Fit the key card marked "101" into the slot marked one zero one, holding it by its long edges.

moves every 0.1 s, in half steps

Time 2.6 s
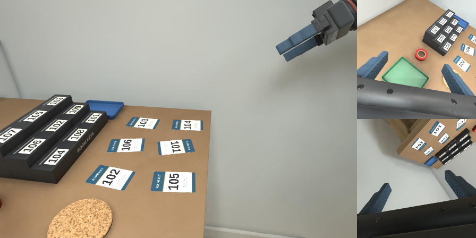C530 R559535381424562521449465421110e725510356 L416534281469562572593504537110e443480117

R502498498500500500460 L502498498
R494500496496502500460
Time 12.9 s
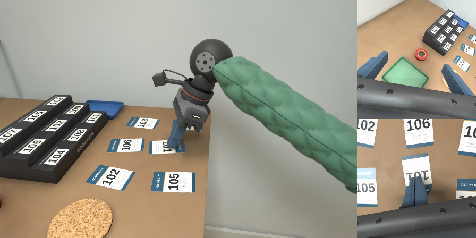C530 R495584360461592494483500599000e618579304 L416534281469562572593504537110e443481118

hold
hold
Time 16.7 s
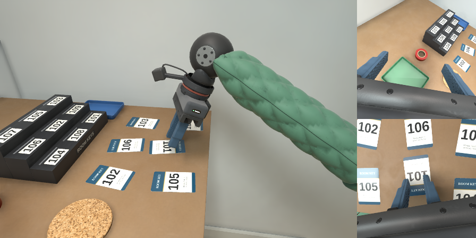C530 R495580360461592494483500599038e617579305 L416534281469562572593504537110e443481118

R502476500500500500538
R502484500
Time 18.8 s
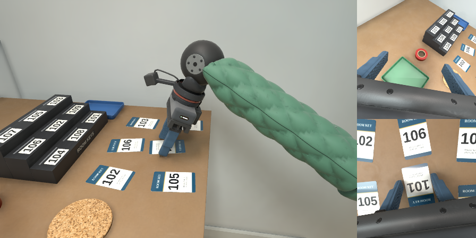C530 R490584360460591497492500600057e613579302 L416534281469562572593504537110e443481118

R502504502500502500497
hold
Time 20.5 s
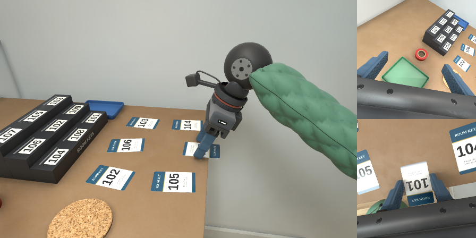C530 R512584358461592505514500599053e628583290 L416534281469562572593504537110e443481118

hold
L502498500
hold
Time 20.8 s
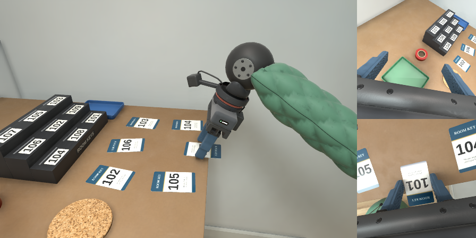C530 R512584358462592505514500599054e629583290 L416534281469562572593504537110e443481118

R502504500500500500511
hold
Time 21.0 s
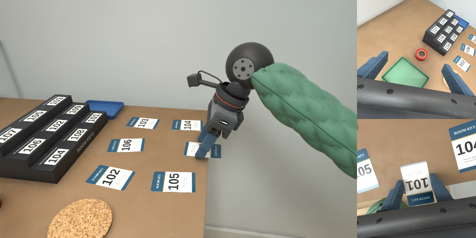C530 R512584358462592505514500599054e629583290 L416534281469562572593504537110e443481118

hold
hold
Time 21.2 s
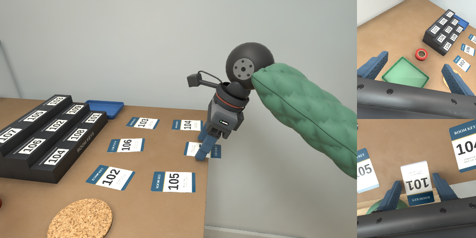C530 R512584358462592505514500599064e629583290 L416534281469562572593504537110e443481118

R506504502
R522500499
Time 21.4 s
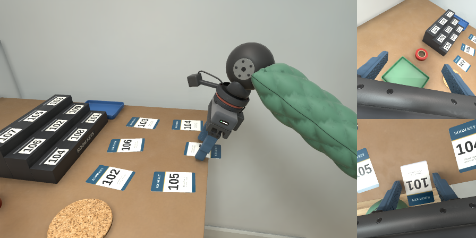C530 R512584358461592505514500599064e629583290 L416534281469562572593504537110e443481118

R540498497
R546502495
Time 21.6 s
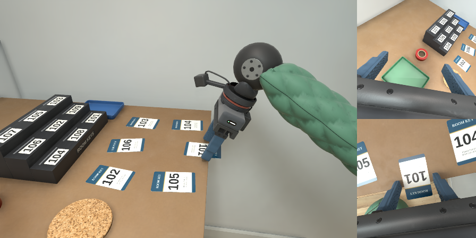C530 R516584357461592505514500599064e632583289 L416534281469562572593504537110e443481118

R540506495
R524512496
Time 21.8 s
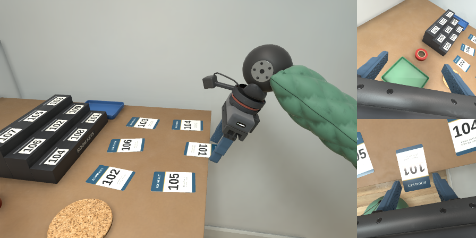C530 R521585357461592505514500599064e636583287 L417534281469562572593504537110e443481118

R510518497
R502512500
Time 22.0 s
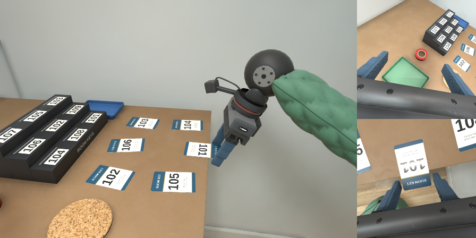C530 R521588356462592505514500599064e638583286 L416534281469562572593504537110e443481117

hold
hold
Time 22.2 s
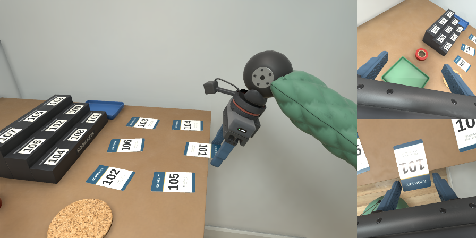C530 R521588356462592505514500599064e638583287 L416534281469562572593504537110e443481118

R504496500500500500497
R504496500500500500497
